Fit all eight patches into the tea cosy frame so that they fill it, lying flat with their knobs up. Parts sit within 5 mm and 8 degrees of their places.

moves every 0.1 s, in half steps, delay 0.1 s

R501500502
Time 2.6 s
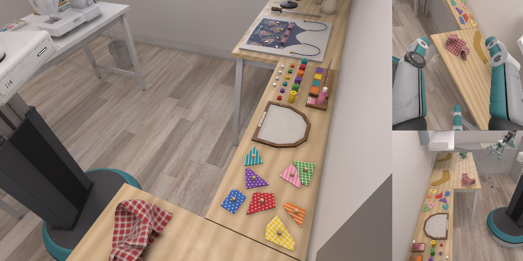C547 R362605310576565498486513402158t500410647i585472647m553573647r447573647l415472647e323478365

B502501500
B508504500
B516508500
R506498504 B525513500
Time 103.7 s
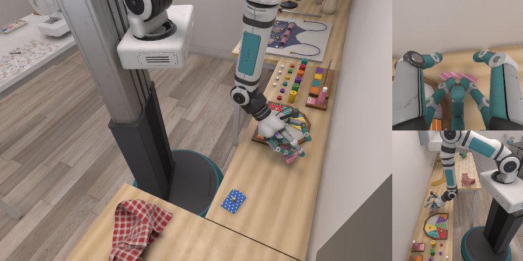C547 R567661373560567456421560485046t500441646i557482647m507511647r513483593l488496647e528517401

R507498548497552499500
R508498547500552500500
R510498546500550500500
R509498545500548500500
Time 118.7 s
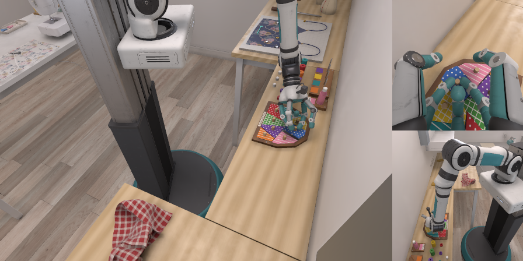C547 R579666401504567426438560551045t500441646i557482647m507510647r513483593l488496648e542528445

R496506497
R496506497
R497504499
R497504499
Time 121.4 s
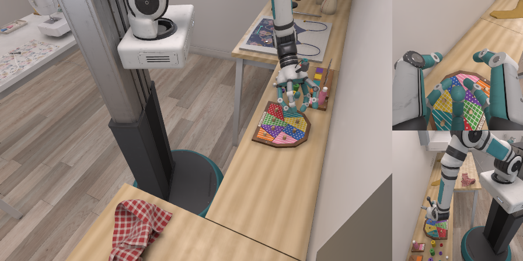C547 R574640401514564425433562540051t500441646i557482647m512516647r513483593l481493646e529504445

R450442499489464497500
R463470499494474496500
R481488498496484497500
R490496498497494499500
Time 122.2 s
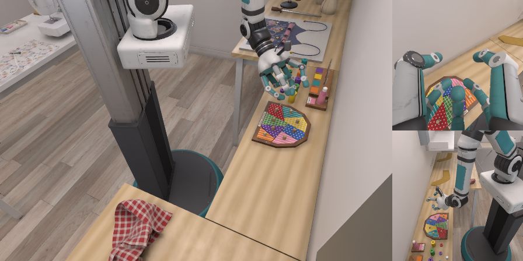C547 R563626402538557427426566514051t500441646i557482647m512516647r513483593l481493646e517491445

hold
hold
hold
hold
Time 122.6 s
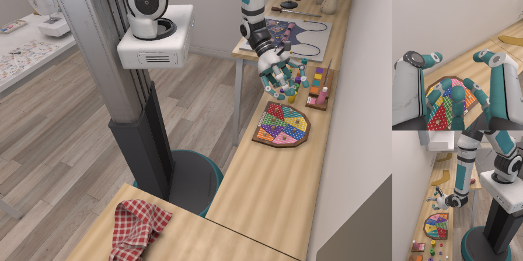C547 R563626401538557427426566514051t500441646i557482647m512516647r513483593l481493646e517491445

hold
hold
hold
hold
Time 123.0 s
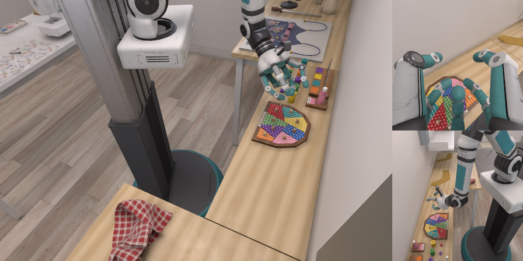C547 R563626401538557427426566514051t500441646i557482647m512516647r513483593l481493646e517491445

done
